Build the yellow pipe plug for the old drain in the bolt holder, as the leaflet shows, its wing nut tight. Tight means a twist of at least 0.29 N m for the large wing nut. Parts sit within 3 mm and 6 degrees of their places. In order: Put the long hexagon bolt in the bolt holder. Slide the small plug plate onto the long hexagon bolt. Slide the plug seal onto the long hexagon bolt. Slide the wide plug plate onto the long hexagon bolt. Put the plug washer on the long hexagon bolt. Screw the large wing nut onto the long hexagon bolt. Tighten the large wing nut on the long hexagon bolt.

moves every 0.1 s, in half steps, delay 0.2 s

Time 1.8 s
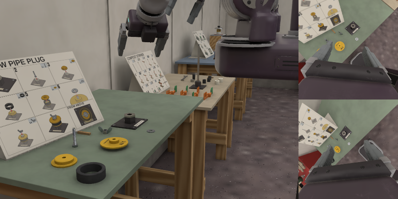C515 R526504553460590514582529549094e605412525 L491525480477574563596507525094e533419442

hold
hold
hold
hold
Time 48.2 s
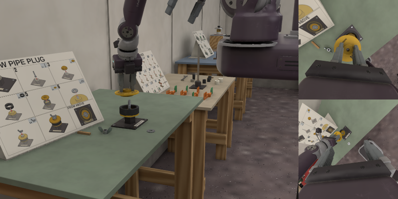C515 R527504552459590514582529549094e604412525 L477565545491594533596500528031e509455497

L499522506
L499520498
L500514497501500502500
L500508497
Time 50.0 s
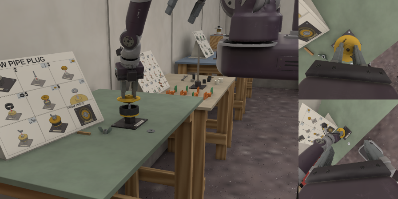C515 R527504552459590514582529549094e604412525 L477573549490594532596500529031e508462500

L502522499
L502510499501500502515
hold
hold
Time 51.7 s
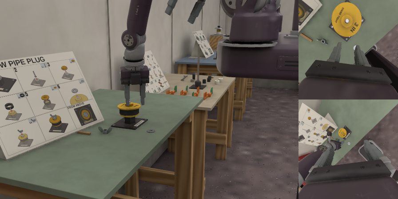C515 R526504552459590514582529549094e604412525 L488578527498599511600500510042e509458499

L546546485486510498500
L520534493494504499500
L505518496
hold
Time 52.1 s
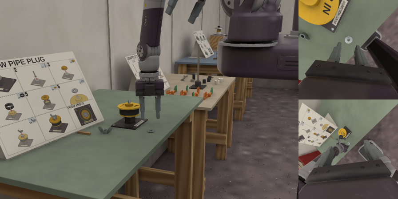C515 R527504552459590514582529549094e604412525 L498587524500600500600500501042e512464504

hold
L502498499
hold
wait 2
L500508500
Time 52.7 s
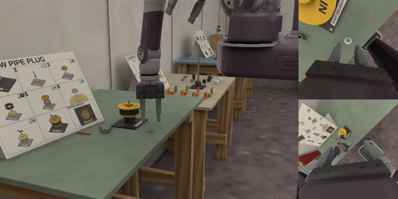C515 R527504552459590514582529549094e604412525 L498589524500600500600500501042e512466505

L501518502
L501532504
L500542507
L501540504
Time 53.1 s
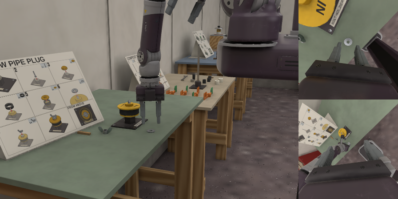C515 R527504552459590514582529549094e604412525 L498591524500600500600500501042e512468505

L500528500
L500514497
L500506497
L502506499500500500460
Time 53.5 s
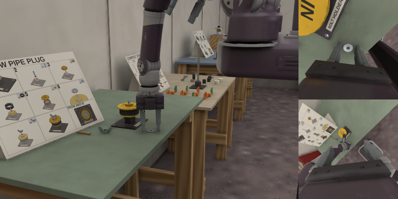C515 R527504552459590514582529549094e604412525 L498599526500600500600500501042e511476507

L502504499500500500460
L503504498499500498471
hold
L503500498
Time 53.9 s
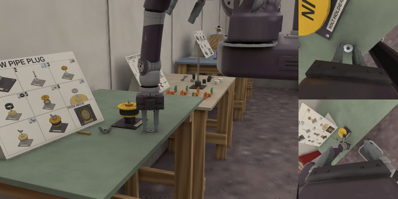C515 R527504552459590514582529549094e604412525 L498599526499600501600501501029e512476507

L503492498
L502476496
L500458497
L500456497
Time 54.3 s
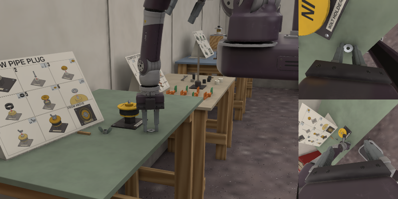C515 R527504552459590514582529549094e604412525 L498598526500600500600500501029e512476507

L503466498
L502478499
hold
hold
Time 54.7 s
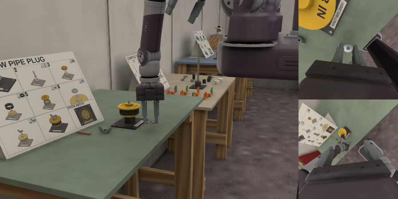C515 R527504552459590514582529549094e604412525 L498590525500600500600500501029e512468506

hold
hold
L498488501
L493474508500502500500
L483452518500504500500
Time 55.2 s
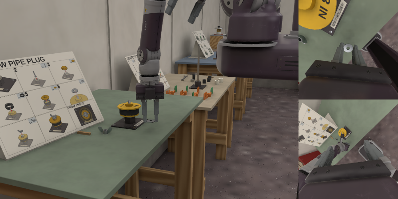C515 R527504552459590514582529549094e604412525 L498590525500600500600500501029e513467506

L475432529500504500500
L466422538500504500500
L458422547500506500500
L446440561502506499500
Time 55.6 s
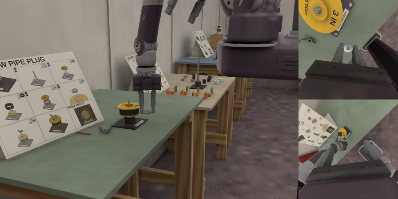C515 R527504552459590514582529549094e604412525 L494578530500600500600500499029e514459503

L438464570502504499500
L446498561500504500500
L459522546501504502500
L478532524
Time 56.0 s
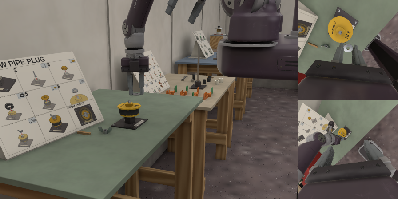C515 R527504552459590514582529549094e604412525 L484568541500600500600499496029e512461503

L493526508
L500516497
L502504496
hold
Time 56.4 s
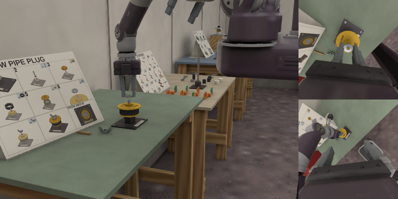C515 R527504552459590514582529549094e605412525 L478573548500600499600500494029e510471505

hold
hold
L500506497
L501514494
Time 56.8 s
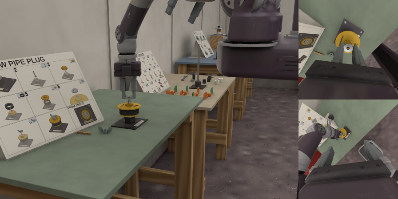C515 R527504552459590514582529549094e604412525 L478574548500600500600500494029e510472505

L501518494
L500518497
L502514499
L502508499
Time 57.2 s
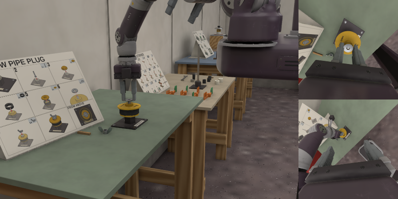C515 R527504552459590514582529549094e604412525 L478576547500600500600500494029e509474506

hold
hold
hold
L500500497500500500513
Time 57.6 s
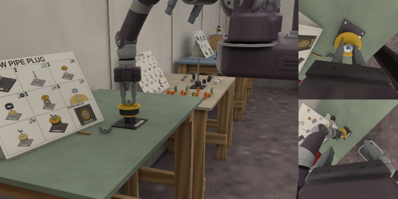C515 R527504552459590514582529549094e604412525 L478578548500600500600500494029e509475506

hold
hold
hold
L503494498
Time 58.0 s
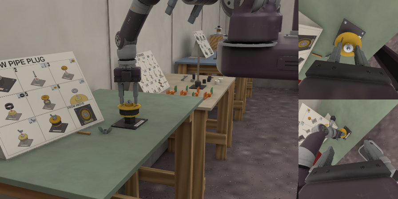C515 R527504552459590514582529549094e604412525 L478579547500600500600500494042e509476506

L502484496500502500500
L502472493502506499500
L501466484502516499500
L500466477501526502471
L501476472501534502500
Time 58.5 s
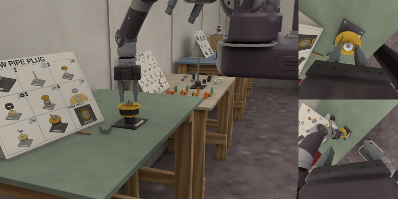C515 R527504552459590514582529549094e604412525 L478575547500600500600500491042e509471505

L501486469500536500500
L500496467500538500500
L497498467501538502500
L496500468500538500500
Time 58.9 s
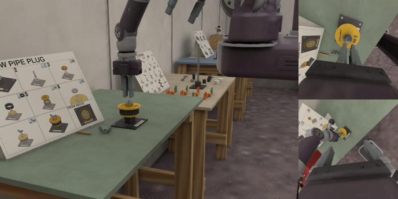C515 R527504552459590514582529549094e604412525 L478571542499600501595501470013e509465503

L495500471500538500500
L493504470500538500500
L491504472500538500500
L489506473500540500500
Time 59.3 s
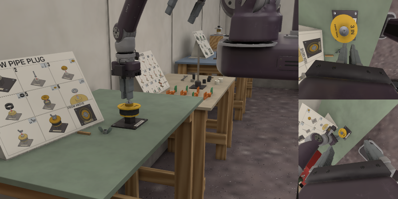C515 R527504552459590514582529549094e604412525 L477571536499600501583501444013e508463500

L486506475501538502500
L485508474500538500500
L485508474500538500500
L483508478500538500500
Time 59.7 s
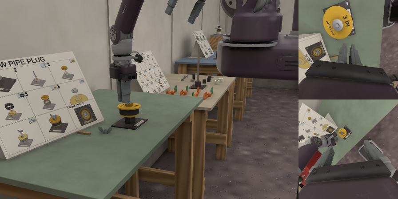C515 R527504552459590514582529549094e604412525 L474573530499600501561502421013e504462497

L481508479500538500500
L480508483500538500500
L478508484501538502500
L478506487500538500500
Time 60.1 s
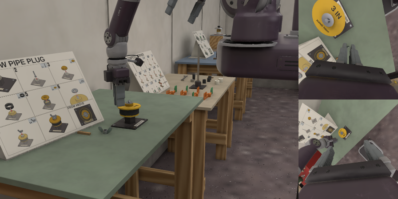C515 R527504552459590514582529549094e604412525 L470575526499600501539501408013e502464495

L476508485500538500500
L474510489500538500500
L473512491500538500500
L474518492500536500500
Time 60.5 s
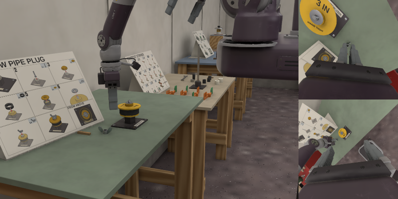C515 R527504552459590514582529549094e604412525 L465577523500600500512500401013e499467493

L478526491502532499500
L488530494500522500500
L495528496500510500500
L499516498501504502500
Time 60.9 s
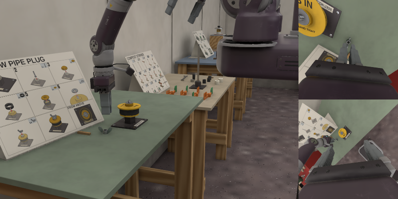C515 R527504552459590514582529549094e605412525 L459582521501600500483500401013e495475492

hold
hold
hold
hold
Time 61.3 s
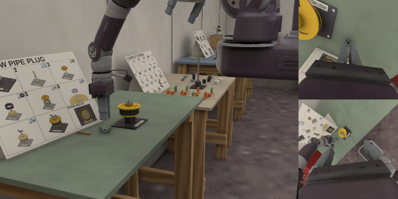C515 R527504552459590514582529549094e605412525 L458585521500600500480500402013e495476492

L499508498
L497518500500498500500
L497532500
L497540500500498500500
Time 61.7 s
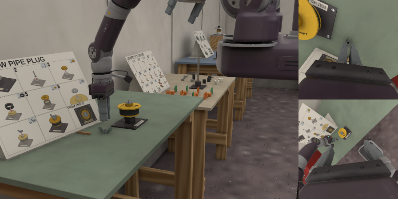C515 R527504552459590514582529549094e604412525 L458587521500600500481500402013e495477492

L499536498
L500526500
L502514499
L502506499
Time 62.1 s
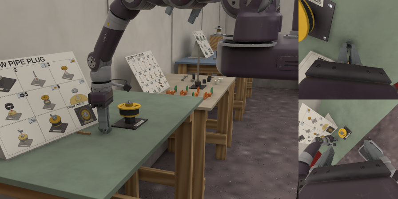C515 R527504552459590514582529549094e605412525 L457594521500600500482500402013e494485493

L502502499500500500487
hold
hold
hold
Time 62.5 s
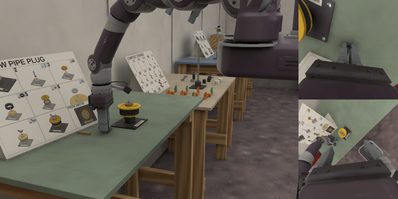C515 R527504552459590514582529549094e604412525 L457596521500600500482500402013e494487493

hold
hold
L503500498
L503492498
L503482498
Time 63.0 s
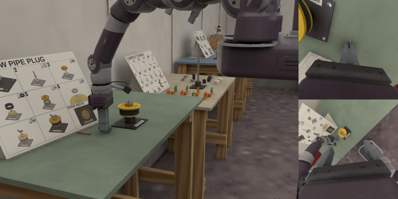C515 R527504552459590514582529549094e604412525 L457596521500600500482500402003e494487493

L500464500
L502454499
L502458499
L500470497500500500500
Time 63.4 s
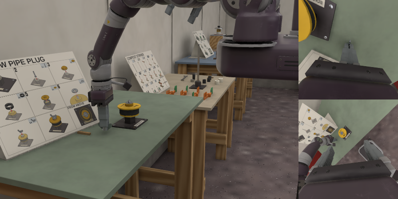C515 R527504552459590514582529549094e605412525 L457591521500600500482500402003e494483493

L500486497
hold
hold
hold
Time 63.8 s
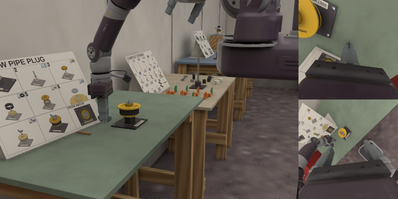C515 R527504552459590514582529549094e604412525 L457586521500600500482500402003e494478492

L506488505500498500500
L512478513500494500500
L522462526500488500500
L532446539500482500500
L539430548500476500500
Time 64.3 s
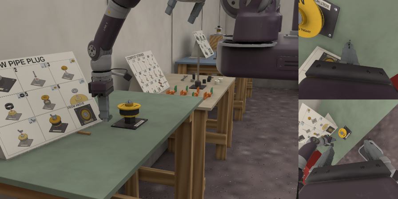C515 R527504552459590514582529549094e605412525 L458584522500600500484500401003e495476493

L544424552499474498500
L547424555499474498500
L548434557499474498500
L547460559499476498500
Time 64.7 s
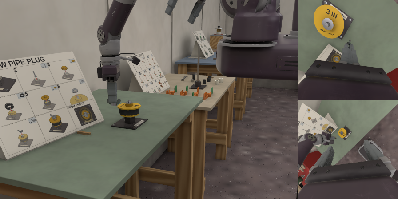C515 R527504552459590514582529549094e605412525 L466571532500600500500500400003e502466497

L545488556500478500500
L532512536500486500500
L515518514500488500500
L506514501500460500500
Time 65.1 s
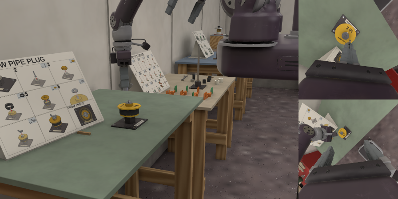C515 R527504552459590514582529549094e604412525 L476562545500600500518500402003e510463502

L500504497500432500500
L500498497500446500500
L500496497
hold
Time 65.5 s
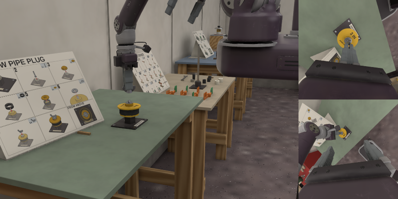C515 R527504552459590514582529549094e604412525 L477565547501600500550499413003e510466504

hold
hold
L499506498
L499514498
L499524498
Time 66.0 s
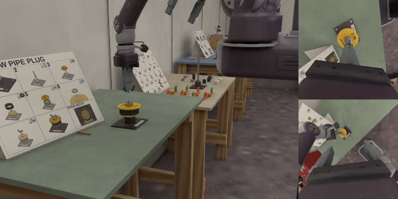C515 R527504552459590514582529549094e604412525 L477565547500600500553500415003e510465504

L499530498501500502500
L500524500
L502514499
L502508499
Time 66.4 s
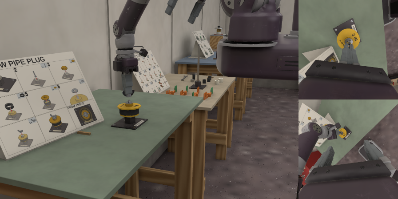C515 R527504552459590514582529549094e604412525 L477570547500600500553500415003e510470504

L500506497
L502504496
hold
hold
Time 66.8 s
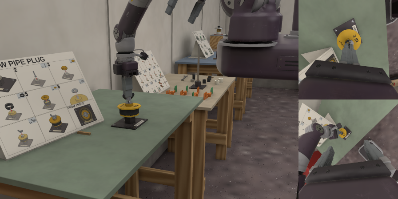C515 R527504552459590514582529549094e604412525 L476572547500600500553500415003e509471505

hold
L500504497500544500500
L502504499502588499500
L502504499502606499500
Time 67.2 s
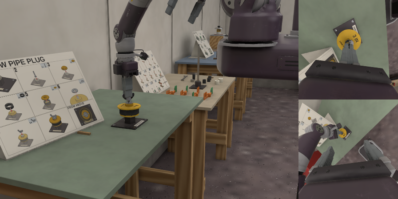C515 R527504552459590514582529549094e604412525 L476572547500600500550500414003e509471505

L502504496503608500500
L502504496503610500500
L502506496500610500500
L502506499500610500500
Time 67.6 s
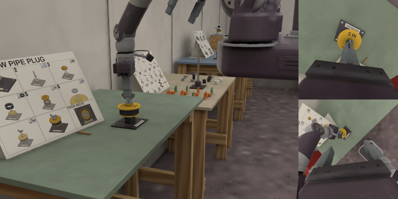C515 R527504552459590514582529549094e604412525 L477572548500600501477501403003e509472505

L502506496502610499500
L502506496502610499500
L502506496503610500500
L502506496503610500500
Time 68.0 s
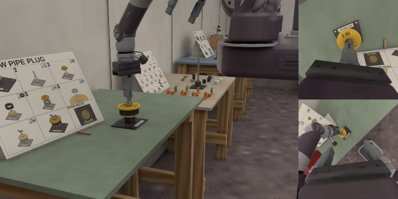C515 R527504552459590514582529549094e604412525 L477572548500600500414500448003e509472505

L502506496502610499500
L502506496502610499500
L502506496503608500500
L502506496503610500500
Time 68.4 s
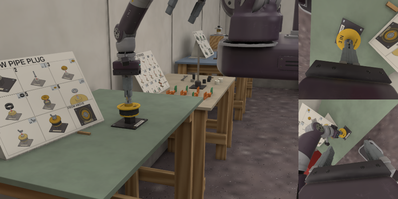C515 R527504552459590514582529549094e604412525 L477572548500600500403501525003e510472505

L501506494503610500500
L501506494502610499500
L501506494502610499500
L502506496503610498500
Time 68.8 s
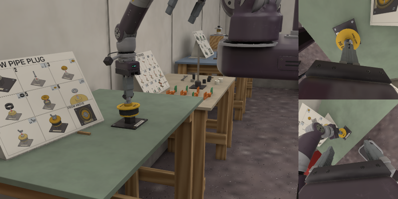C515 R527504552459590514582529549094e604412525 L477572548500600500450500586003e510472505

L502506496503610498500
L501506494502610499500
L501506494502602499500
L502506496502566499500
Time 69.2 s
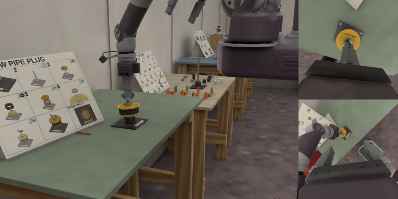C515 R527504552459590514582529549094e604412525 L477572548500600500526500596003e510472505

hold
L500502497
hold
L500502497500500500540
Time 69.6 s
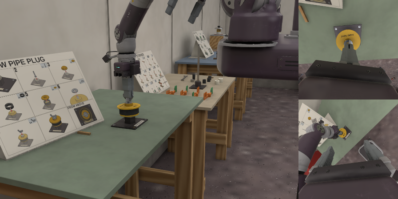C515 R527504552459590514582529549094e604412525 L477573547500600500561500579003e510472505

L500502497500498500540
L500500497500494500540
L500496497500486500519
L500496497500474500500
L502496499498442501500
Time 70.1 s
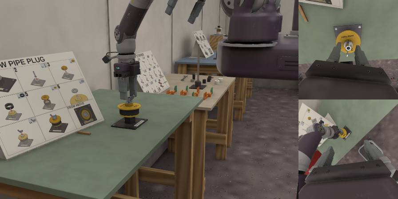C515 R527504552459590514582529549094e604412525 L477573547500600499560500580054e510472505

L502496499498408501500
L502498499498394501500
L500498497498390501500
L500498497498390501500
